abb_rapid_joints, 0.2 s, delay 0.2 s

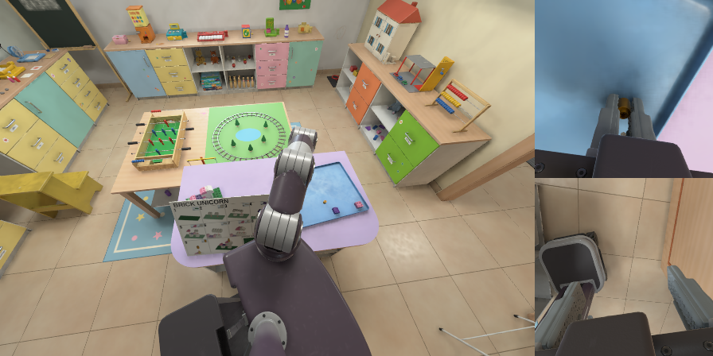R joints 43 17 30 101 0 31 -43, 323 -432 1031, 0 0 -100, 0 -100 0, 94. L joints 48 68 27 56 0 30 131, 371 531 803, -1 -1 -100, 1 100 -1, 14. Torso joints 812. Base. Head 65 56. Camera -28 65 1676, 24 51 -83, 91 -42 0
T_ROB_R: MoveAbsJ [43.0,17.1,30.4,101.2,0.0,31.4,-43.0], vmax, fine, tool0;
T_ROB_R: g_MoveTo 94.0;
T_ROB_L: MoveAbsJ [47.8,67.9,27.0,56.0,0.0,29.8,131.4], vmax, fine, tool0;
T_ROB_L: g_MoveTo 14.4;
Set_torso [811.7];
Set_base [0.0,0.0,0.0];
Set_head [65.0,55.9];

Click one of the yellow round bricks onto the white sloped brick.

T_ROB_R: MoveAbsJ [43.1,17.1,30.4,101.2,0.0,31.3,-43.1], vmax, fine, tool0;
T_ROB_L: MoveAbsJ [48.0,63.2,27.9,59.4,0.0,30.2,131.2], vmax, fine, tool0;
T_ROB_L: g_MoveTo 0.0;
Set_base [0.0,-0.1,0.0];
